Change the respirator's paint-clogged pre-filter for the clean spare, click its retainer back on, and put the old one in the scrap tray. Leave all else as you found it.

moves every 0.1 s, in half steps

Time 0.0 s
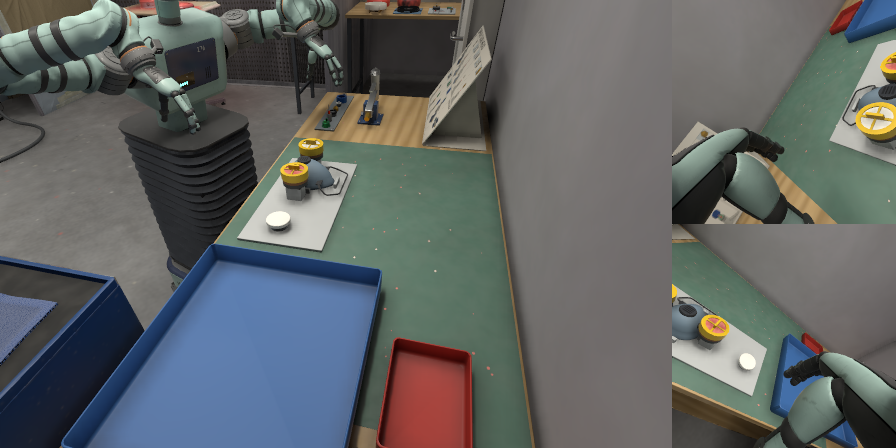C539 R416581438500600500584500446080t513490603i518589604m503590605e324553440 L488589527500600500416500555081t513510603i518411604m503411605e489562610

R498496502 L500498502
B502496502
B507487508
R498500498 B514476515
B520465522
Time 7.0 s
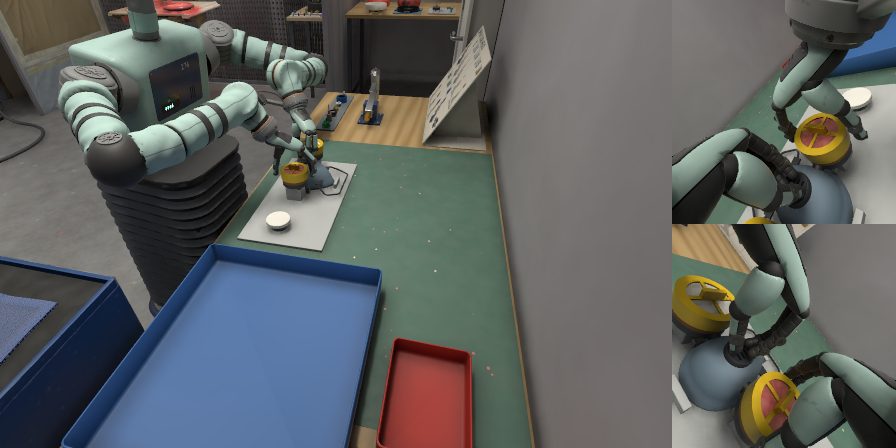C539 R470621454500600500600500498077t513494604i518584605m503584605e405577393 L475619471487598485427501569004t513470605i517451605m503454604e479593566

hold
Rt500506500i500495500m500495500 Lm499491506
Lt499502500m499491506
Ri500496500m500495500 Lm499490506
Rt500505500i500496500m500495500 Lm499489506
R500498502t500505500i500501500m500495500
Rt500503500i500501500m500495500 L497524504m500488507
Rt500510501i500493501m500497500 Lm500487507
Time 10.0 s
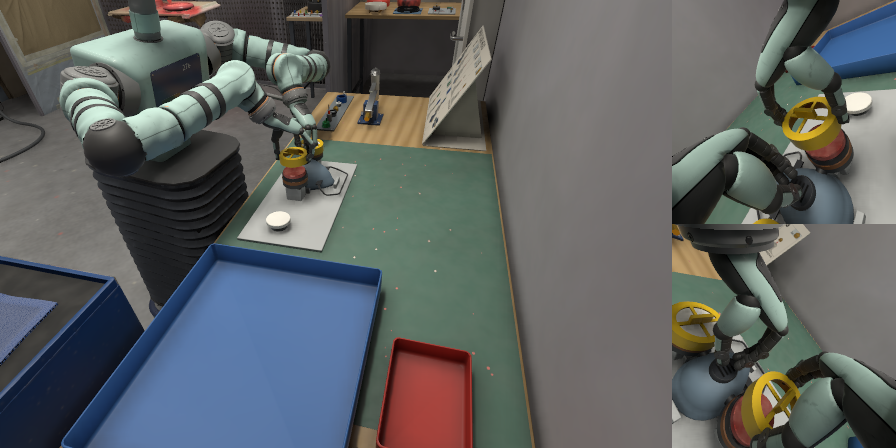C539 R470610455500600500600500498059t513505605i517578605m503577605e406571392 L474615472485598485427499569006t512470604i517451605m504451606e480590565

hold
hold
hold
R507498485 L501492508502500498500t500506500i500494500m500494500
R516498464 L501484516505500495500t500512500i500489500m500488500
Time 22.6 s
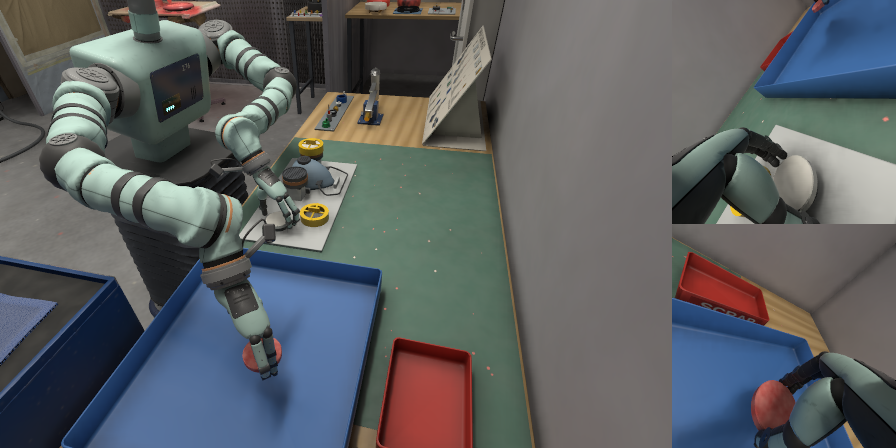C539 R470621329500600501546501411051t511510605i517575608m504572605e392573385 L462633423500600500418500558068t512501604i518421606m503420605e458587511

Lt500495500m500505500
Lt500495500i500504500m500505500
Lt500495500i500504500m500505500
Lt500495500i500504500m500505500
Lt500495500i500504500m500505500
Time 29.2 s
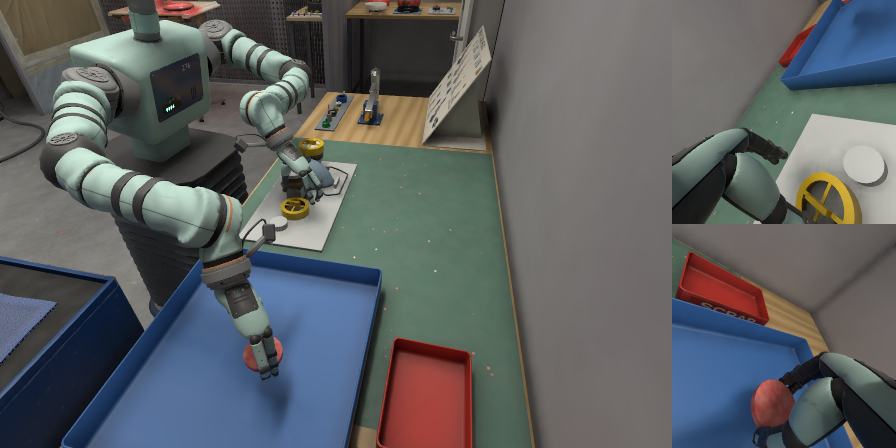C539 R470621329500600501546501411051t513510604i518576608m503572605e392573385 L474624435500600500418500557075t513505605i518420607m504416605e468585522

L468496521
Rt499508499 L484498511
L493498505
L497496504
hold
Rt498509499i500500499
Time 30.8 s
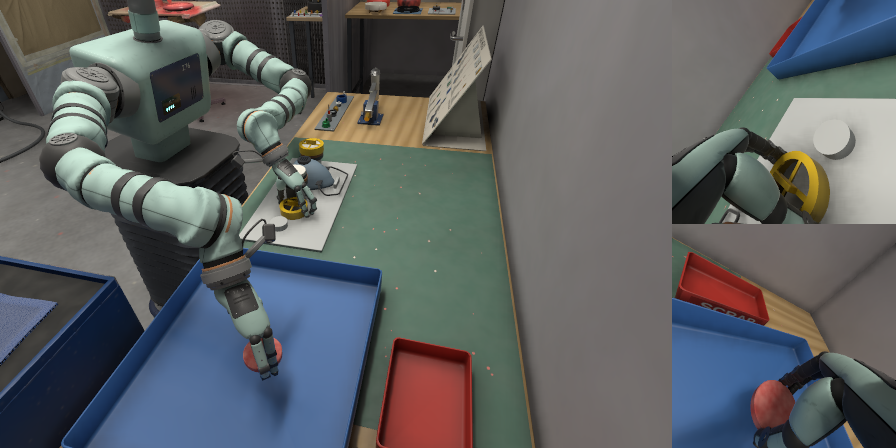C539 R470621329500600501546501411051t512510605i518575608m503572605e392573385 L471635437500600500418500557075t513505605i518420607m504416605e467592524

Li500496498
hold
Lt500495500i500498498m500506500
hold
Li500498499
Lt500502500i500493498m500505500
Lm500505500
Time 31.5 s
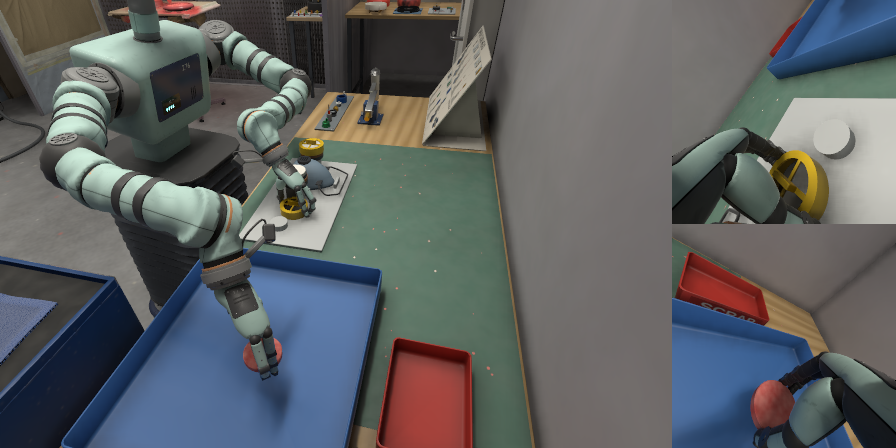C539 R470621329500600501546501411051t512510605i517575608m503572605e392573385 L471635437500600500418500557069t513502604i518419607m504422605e467592524

Lm500505500
Lm500505500
Lm500505500
Lt500496501i500499500m499500500
Lt500492501i500502501m499500500
L498488502
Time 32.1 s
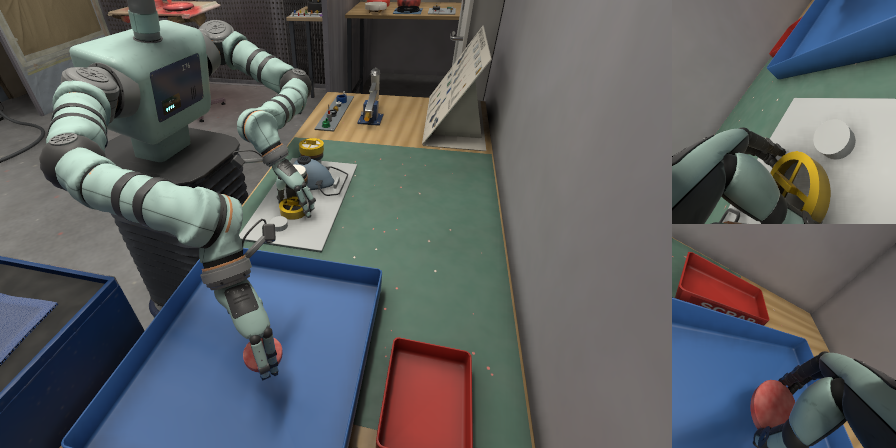C539 R470621329500600501546501411051t513510605i518575608m503572605e392573385 L471635437500600500418500557070t513503605i518415606m503426605e467592524

L498472502t500495501m501502500
L499450504m501505499
L499428504m501505500
L499412506t499497500i500499500
L498406512e512444500
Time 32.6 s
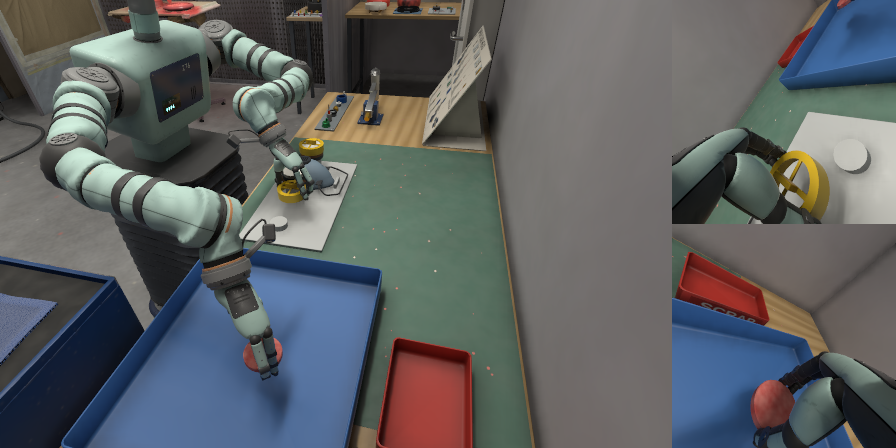C539 R470621329500600501546501411051t513510605i518575608m503572605e392573385 L471620437500600500418500557067t513502605i517418606m504426605e469584524

L498424534
L497456566
L497482577
L497498566
L498502546
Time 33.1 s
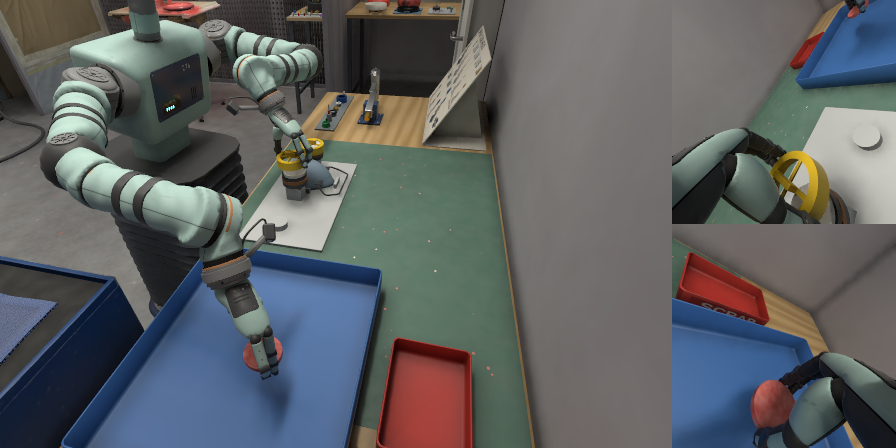C539 R470621330500600501546501411051t513510605i518575608m503572605e392573385 L470610452500600499418501557068t512502605i518417606m504426605e476578535

L498502526
L498500512
hold
hold
hold
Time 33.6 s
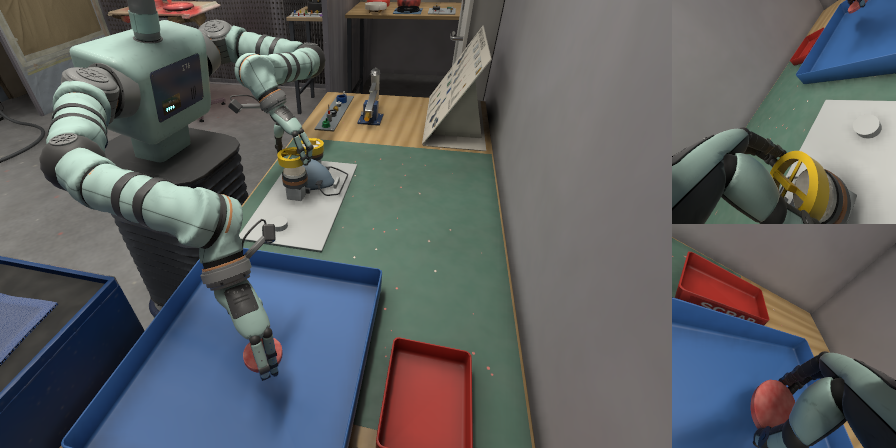C539 R470622329500600501546501411051t513510605i518575608m503572605e392573385 L470610455500600500418500557068t512502605i518417606m504426605e477578538

L501512504
L502524502
L502526500
L500522502
L498518502
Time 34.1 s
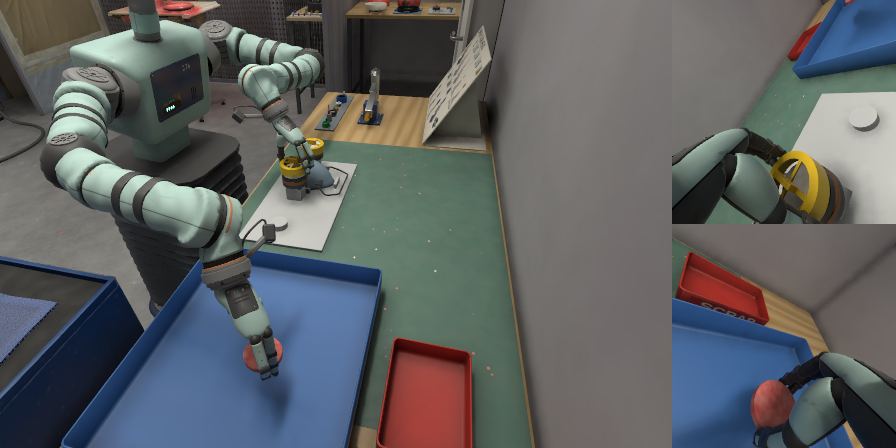C539 R470622329500600501546501411051t513510605i518576608m503572605e392573385 L471617455500600500418500557068t512502605i518417606m504426606e477582538

L498514502
L497514504
L497512504
L500506502
hold
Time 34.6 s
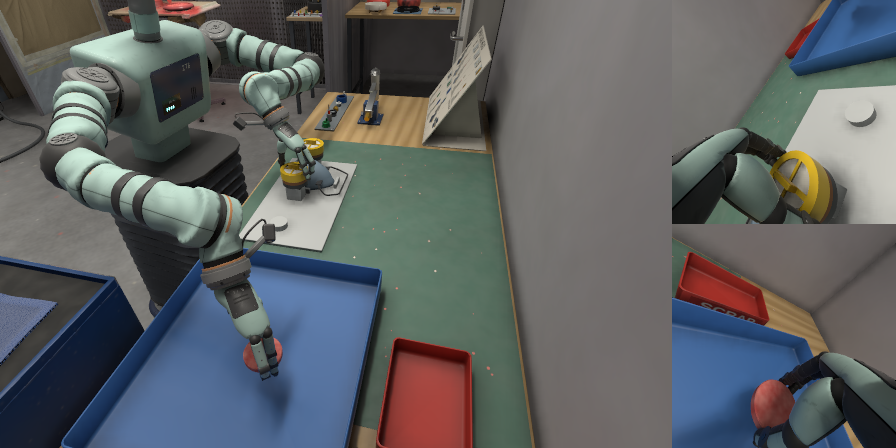C539 R470621329500600501546501411051t513510605i518576608m503572605e392573385 L471620454500600500418500557068t513502605i518417606m504426606e477585539

L497498504
hold
Lt500490501i500504501m500505499
Lt501473500i500515502m500511498
Lt503454493i499529501m500518496
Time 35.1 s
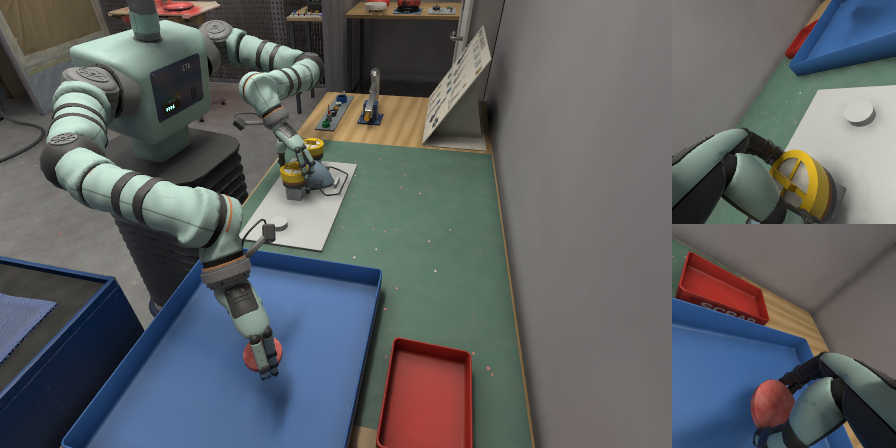C539 R470621329500600501546501411051t513510605i518576608m503572605e392573385 L471620455500600500418500557063t513500605i518423608m503426605e477585539

L500502502t504446487i499532498m500522495
L500508502t504447486m501523495
L499514504m501523494
L499518504
L500522502
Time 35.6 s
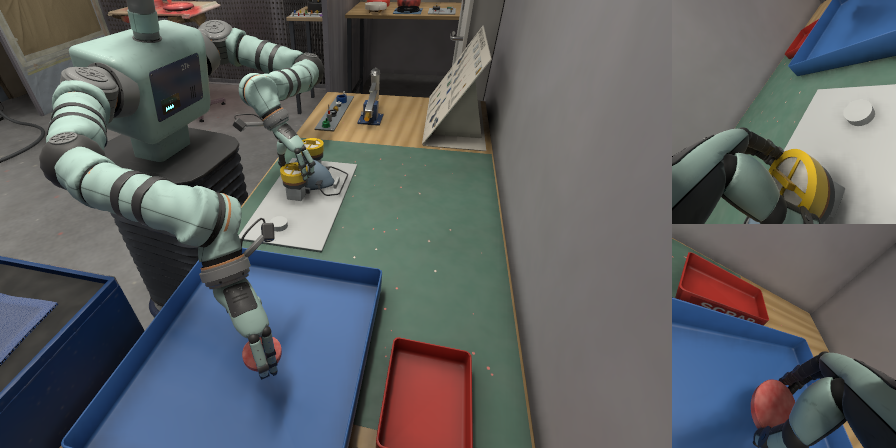C539 R469621330500600500546500411051t513510605i518576608m503572605e392573385 L471621455500600500418501557060t513499605i517425608m503426605e477586539

Rt499509499i499501499m501493499 L502524502t504447485i499530497m501520496
L502526502
L500522502
L499514504
L501504504
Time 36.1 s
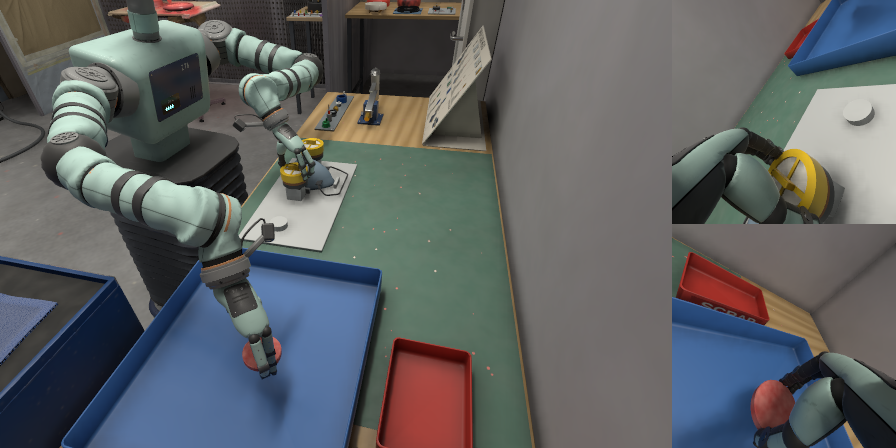C539 R469622330500600501546501411051t512510605i517575608m504572605e393574385 L471621455500600500418500557060t513498605i517425607m503426605e476586539

L502494502
L500486502
L499486504
hold
hold
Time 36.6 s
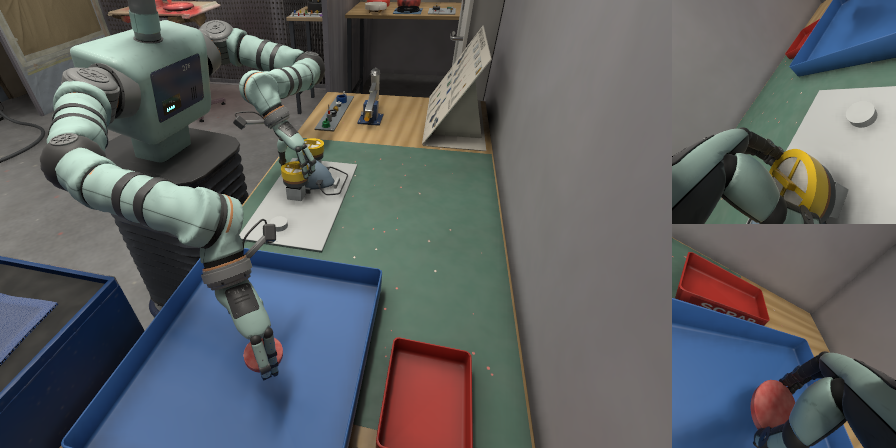C539 R470621329500600501546501411051t512510605i517575608m504572605e392573385 L471620455500600500418500557060t514498605i518425607m503426605e477584539

hold
hold
L498500502
L498502502
L497502504
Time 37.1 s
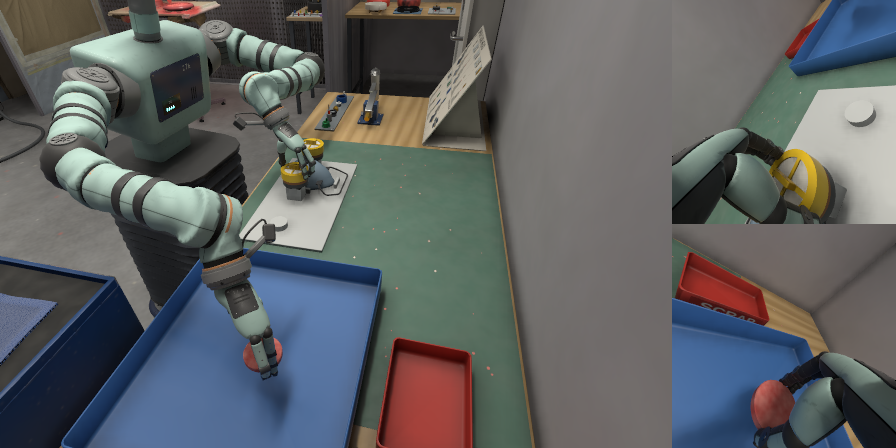C539 R470621329500600501546501411051t512510605i517575608m504572605e392573385 L471621454500600500418500557060t514498605i518425607m503426605e477585539

L497502504
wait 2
Lt501459492i499523499m501516497
L500496502t500486500i500508500m500506499
Lt500501500i500499500m500499500
Lt500501500i500499500m500499500
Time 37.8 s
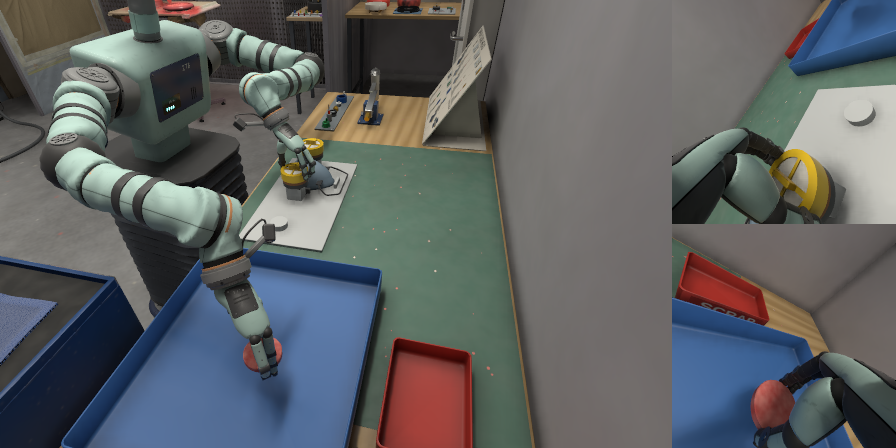C539 R470622329500600501546501411051t512510605i517575608m504572605e392573385 L471621454500600500418500557064t514501605i518423607m503425605e477585539

Lt500501500i500498500m500498500
Lt500501501i500499500m500498500
Li500499500m500498500
L499494504
L499482504
Ri501502499 L497466504
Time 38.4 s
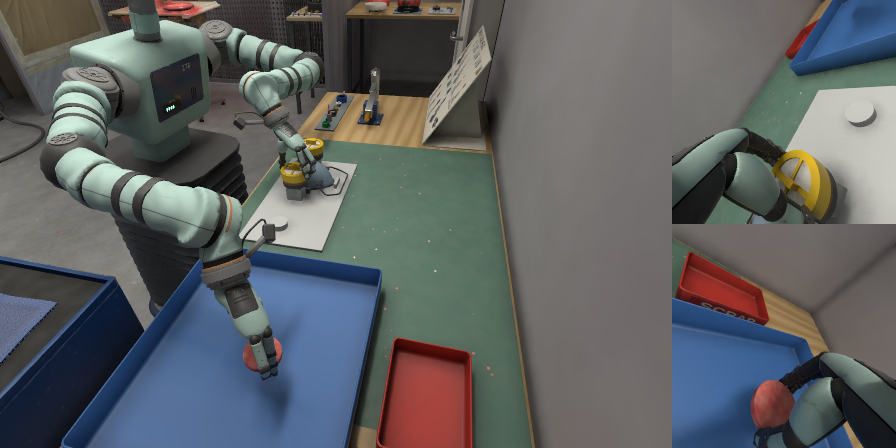C539 R470621329500600501546501411051t512510605i517575608m504572605e392573385 L471619455500600500418500557069t514503606i518421607m503422605e477584539

L498446502m500499500
L497428504t499501499i500497499m500494500
L491418517t499502499i500496499
L482420532t499503499
L474436546i500498499
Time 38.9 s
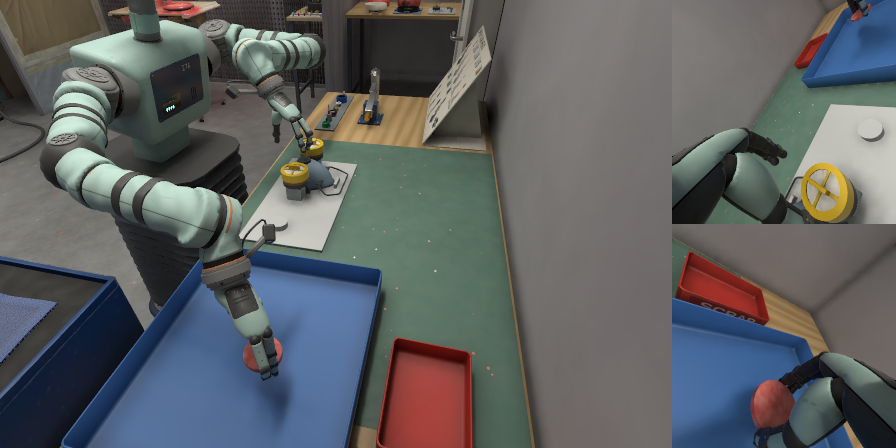C539 R470622329500600501546501411051t512510605i518575608m504572605e392573385 L469601458500600500418500557074t513504605i518418606m503417605e479570540

L469456554i500499499e509466530
L474470546i500499499
L482480533
L489488518i500499500
hold
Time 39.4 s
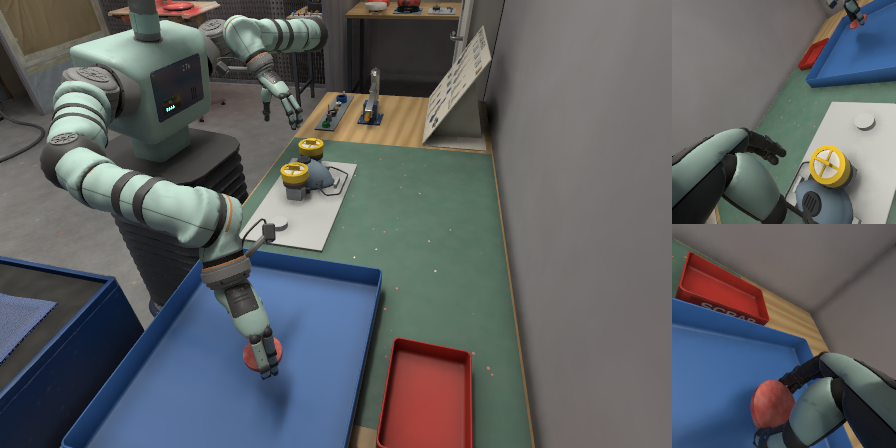C539 R470621329500600501546501411051t512510605i518575608m504572605e392573385 L464594467500600500418500557076t513505605i518417605m503416605e480563546

hold
hold
B502497503
B506487514
B513474528
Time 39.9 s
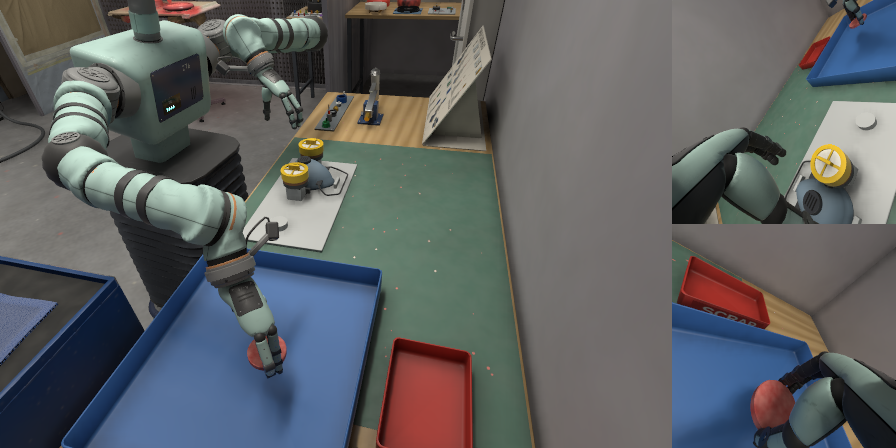C539 R473620330500600500548500412051t512510605i518575608m504572605e395574383 L464593468500600500417500556077t513505605i518416605m503416605e480562545

B520463540
B524455549
B527451554
B527452554
Rt501509499i500502499m500493500 B525455550
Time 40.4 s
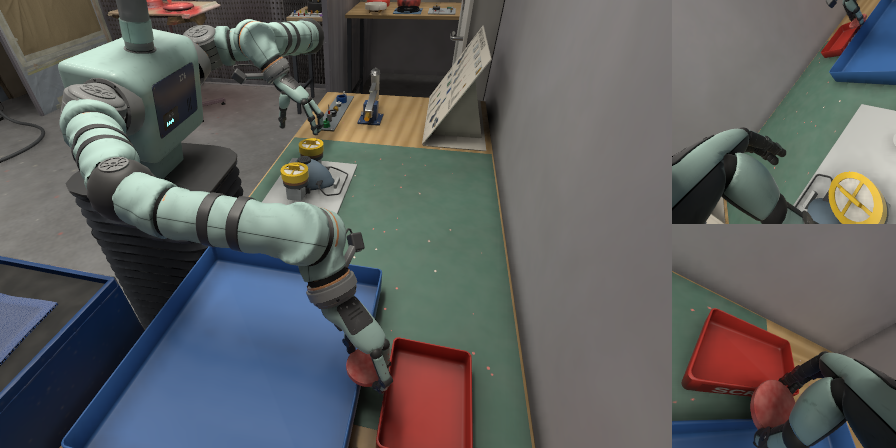C539 R511622324500600501563501422051t512510605i518575608m504572605e424574364 L477594458500600501408500540077t513505605i518416605m503416605e477563538

B520463541
B514474530
B507486516
hold
hold
